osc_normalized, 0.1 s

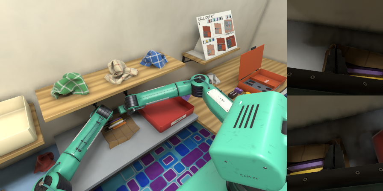R 770 -60 879, 61 -3 -79, -4 -100 0, 2. L 781 101 877, 59 -3 -80, -4 -100 1, 2. Base. Camera 65 281 1605, 64 -46 -61, -59 -81 -1

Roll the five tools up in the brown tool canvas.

[-0.009, 0.000, 0.027, -0.001, -0.024, 0.002, 1.00, -0.009, -0.002, 0.022, -0.010, -0.041, 0.000, 1.00, 0.000, 0.000, 0.000]
